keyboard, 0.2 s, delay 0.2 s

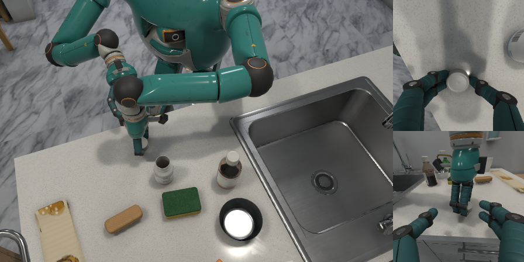R -157 736 539, 42 33 -85, -90 0 -44, 77, tips 0 -48 145, 12 46 146, -12 46 146. L -140 790 456, 0 100 0, 4 0 -100, 38, tips 0 29 146, 12 -26 147, -12 -28 147. Camera 809, 2 84 53, 100 -3 0

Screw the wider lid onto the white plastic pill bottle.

L> d1 r5 s2 q2 x18 thumb 0 -5 -2 index 0 3 -1 middle 0 4 -1
